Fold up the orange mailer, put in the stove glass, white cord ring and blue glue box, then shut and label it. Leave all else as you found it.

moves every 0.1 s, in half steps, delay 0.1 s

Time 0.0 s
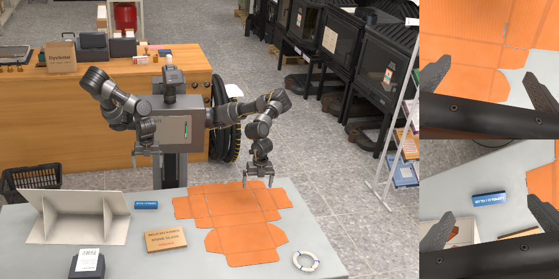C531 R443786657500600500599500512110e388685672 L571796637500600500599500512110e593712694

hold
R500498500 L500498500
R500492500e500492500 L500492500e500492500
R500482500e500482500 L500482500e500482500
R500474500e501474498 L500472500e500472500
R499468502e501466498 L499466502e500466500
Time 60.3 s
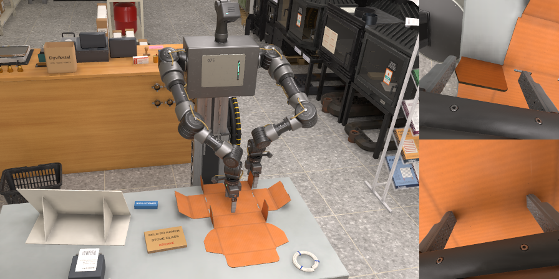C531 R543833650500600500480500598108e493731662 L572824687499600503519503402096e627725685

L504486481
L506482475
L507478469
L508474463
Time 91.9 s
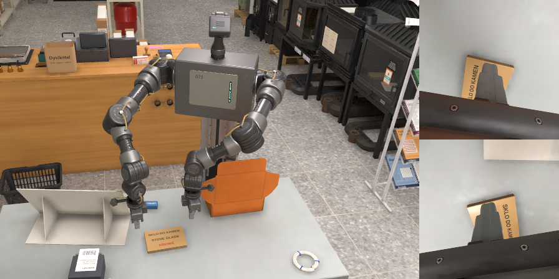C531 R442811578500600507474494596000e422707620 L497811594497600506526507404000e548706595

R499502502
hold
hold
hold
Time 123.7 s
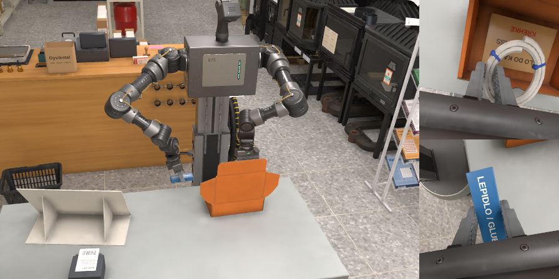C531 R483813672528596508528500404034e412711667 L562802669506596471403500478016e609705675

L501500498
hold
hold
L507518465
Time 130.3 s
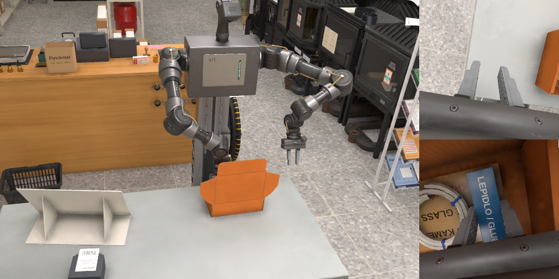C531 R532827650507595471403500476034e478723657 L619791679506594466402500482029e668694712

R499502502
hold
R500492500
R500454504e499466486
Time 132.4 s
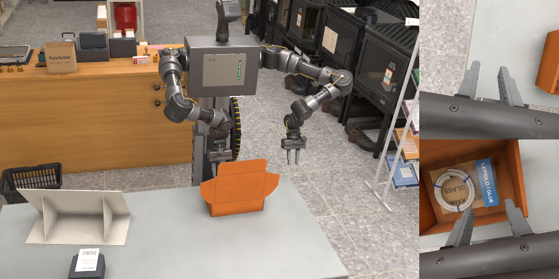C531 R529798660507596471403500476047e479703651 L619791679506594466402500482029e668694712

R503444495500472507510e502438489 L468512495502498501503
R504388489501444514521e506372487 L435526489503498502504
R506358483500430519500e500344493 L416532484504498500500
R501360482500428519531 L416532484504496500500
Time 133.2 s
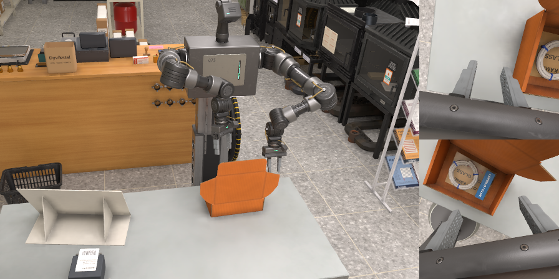C531 R531753654508597478452484414089e474660652 L592802674506596472402500479037e641704688

R521436415502420520500 L425528485e422524460
R526490392502418520508 L431528486503498502503e430526472
R524530395500426519500 L438524486503498502500
R520546416500438516500 L449520488
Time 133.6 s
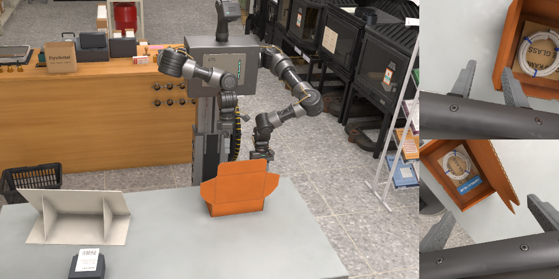C531 R535747635505598483507483402110e476656653 L578807671506596474403500476040e626708681

R511534455499464509500 L470512496502500501500
hold
R499500502
R498500503498500499500
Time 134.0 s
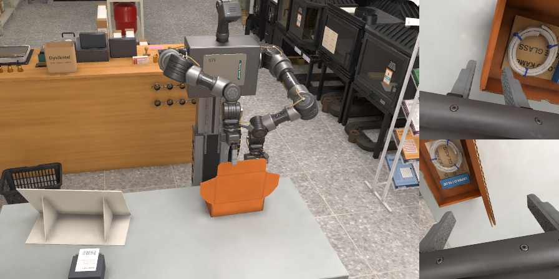C531 R536752629504599484523483404110e479659653 L574809671506597475403500476040e622710680

R500500500
hold
L499500497
R501500498 L498498496
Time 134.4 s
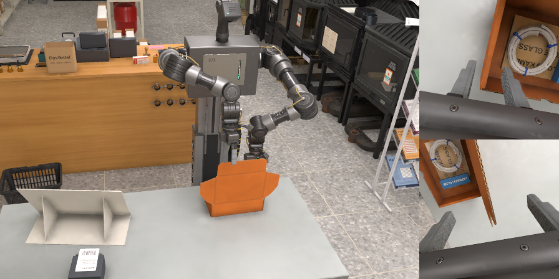C531 R536752629504599483523483404110e479659653 L574809671506597475403500476040e622710680

R503500499 L495498497
L497498498
hold
hold
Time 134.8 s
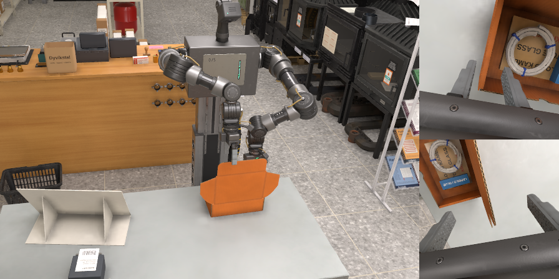C531 R537752629504599483523483404110e479659653 L573808670506597475403500476040e622710680

R503540479508500502500 L500544500500500500490
R507580462516500505500 L500580500500500500475
R508608456524500507500 L502570501
R510602464525500506500 L501528498500500500475
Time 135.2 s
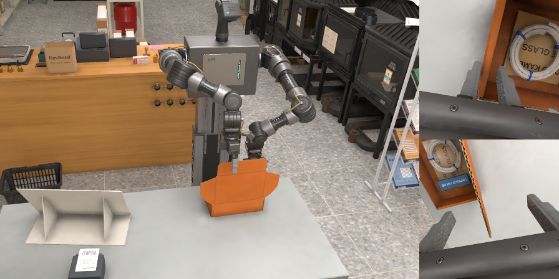C531 R538765623501600493524493403110e486670652 L573819670506597475403500476015e621718682

R507572481
R500538496504500500500 L499502502
R495516509
R492510516
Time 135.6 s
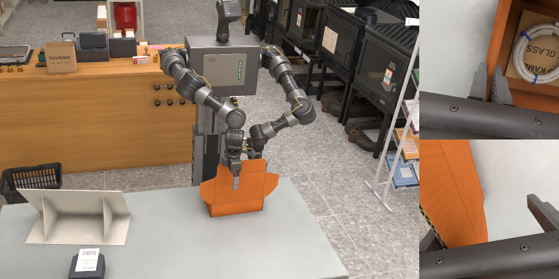C531 R538775621500600500524500403110e492679652 L573820670506597475403500477009e621718682

R493508526497500501500
R492506533496500500500
R491508541492500498500
R489512545488500497500e469490493
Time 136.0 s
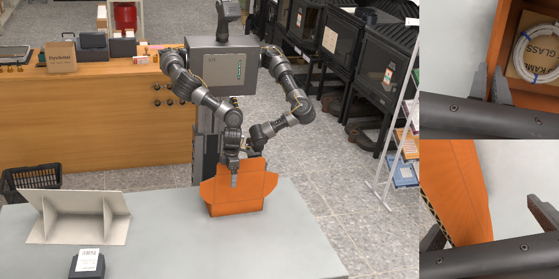C531 R537776627501600497523497403110e486678651 L573820670506597475403500476009e621718682

R491518539484500495500
R494522529481500496500
R495528520483500497500
R497534517485500498500
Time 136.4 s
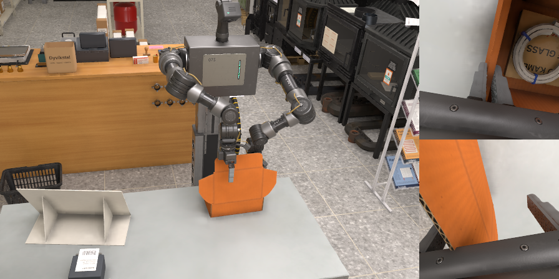C531 R535777634504599485523485404110e481677650 L573820670506597475403500476009e621718682

R497546517485500498500
R498560515483500497500
R499564502475500494500
R503554490466500494500
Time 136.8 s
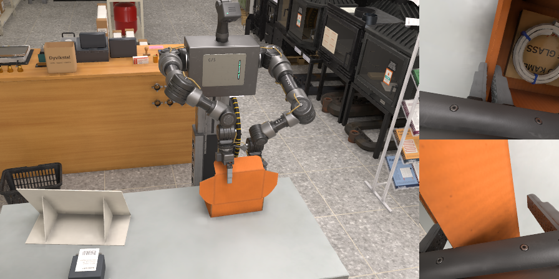C531 R534786637507596474522473406110e481683649 L573820670506597475403500476009e621718682

R505546480460500492500
R510540468460500490500e511556504
R510534457460500490500e498566503
R512526449461500491500e499562506
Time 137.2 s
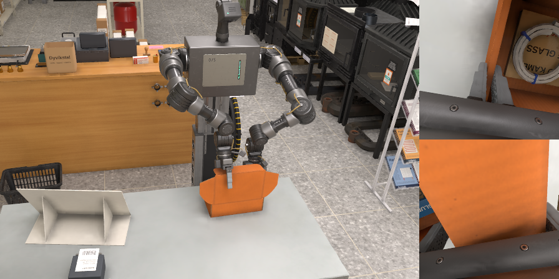C531 R536794631512585449520448417110e483694650 L573820670506597475403500476009e621718682

R512518444463500492500e497552505
R511510446465500493500e492548505
R507506465477500495500e493532503
R501502487492500498500e495512501 L500502500500500500510
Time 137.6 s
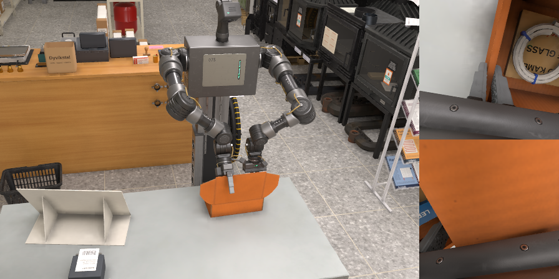C531 R538797622516572432517430430110e482703651 L573820670506597475403500476009e621718682

R492494525519500504500e489488496 L500502500500500500506
R484486558542500511500 L500502500500500500521
R483474567556500515500
R483464560562500517500 L501490498500502500512
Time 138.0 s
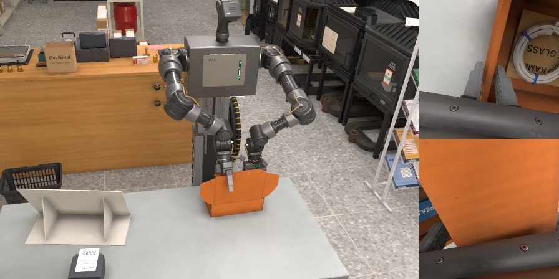C531 R536794631512586451520449416110e479698650 L573820670506597475403500476015e621718682

R477444538566500514500 L507444497501510498500
R465424516565500511496 L515394495503522499504e529410483
R438418491553500504500 L533370492509546501500
R417424475537500497480 L549370488513568501500
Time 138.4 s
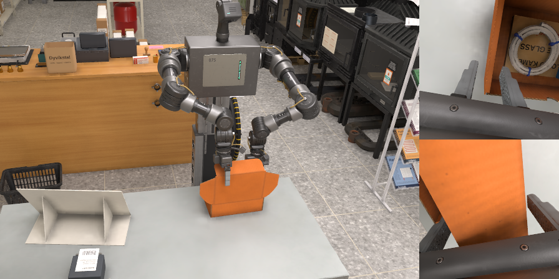C531 R528781635505599490523489403108e470685648 L576803669502597477400500493034e628704681

R416442468524500491500 L556382480513582501500
R430456465516498489474 L554392469511588502500
R442472465509498489500 L547408456507592504500
R450478458504500489477 L543420444506592506503e545428534
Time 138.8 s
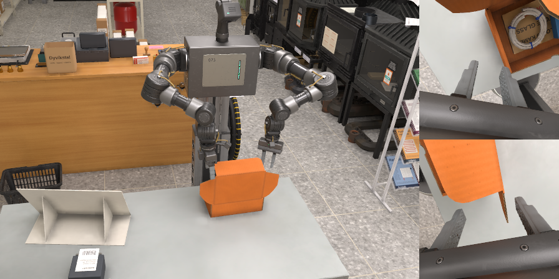C531 R513771628512599503524500403067e453680648 L587781663490599487414498551034e646684689

R457488439503502490500 L538432434503586507500e523440521
R462496416502504492489 L532444419500580507500e498452503
R466504393501506494500 L520468393497562505500
R471510385501506494494 L512494372495546501500
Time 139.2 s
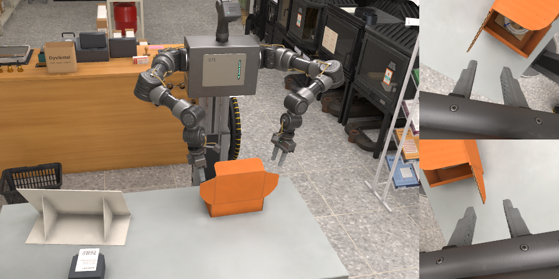C531 R505769612518598504521500402043e450680649 L593769647480598495453495588037e646674689

R477510391501506494500 L506506359493536500500
R482508410500504496500 L504508358492534502500
R489504449 L503508375493530500500
R497500482 L503504399493524500500
